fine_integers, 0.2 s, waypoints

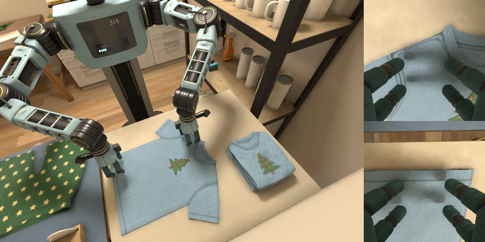R 517 -172 34, 0 -1 -100, -100 6 0, 46, tips 19 -31 131, 19 31 131, -19 31 131, -19 -31 131. L 536 136 35, 0 0 -100, 100 -6 0, 45, tips 19 31 131, 19 -31 131, -19 -31 131, -19 31 131. Base. Camera 896 -22 643, -58 22 -78, 43 90 -7
51725,-17221,3376,21476,-22837,23,4590,1857,-3084,13122,1857,3126,13127,-1857,3126,13127,-1857,-3127,13126,53600,13614,3524,-22864,-21510,32,4545,1857,3079,13081,1857,-3086,13068,-1857,-3085,13068,-1857,3083,13068,0,0,0

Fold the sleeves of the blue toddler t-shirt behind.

51690,-17246,1608,21510,-22862,57,4636,1857,-3103,13124,1857,3215,13138,-1857,3216,13138,-1857,-3218,13137,53496,13643,1759,-22895,-21544,-13,4543,1857,3077,13044,1857,-3118,13072,-1857,-3117,13072,-1857,3116,13073,24,0,0
